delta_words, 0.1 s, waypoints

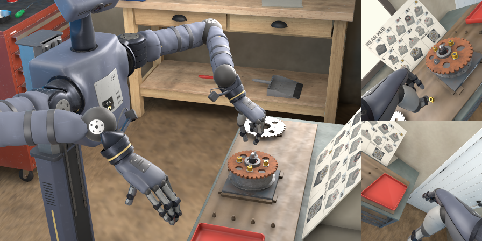R -89 720 934, 0 100 0, 91 0 -42, 96, tips 15 -12 123, 21 106 124, 4 106 125, -13 107 122, -28 104 102. L 193 877 1473, 0 100 0, -83 0 56, 10, tips 16 -30 124, 16 -65 126, 7 -45 68, -10 -41 60, -22 -40 55. Base. Camera 1826, -2 48 88, 100 4 0

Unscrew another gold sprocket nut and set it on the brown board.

R near 1 tipaway 0 L left 8 up 58 near 58 cw 11 close 1t499501500i500500500m499502505r500501505l501501505 B500500500
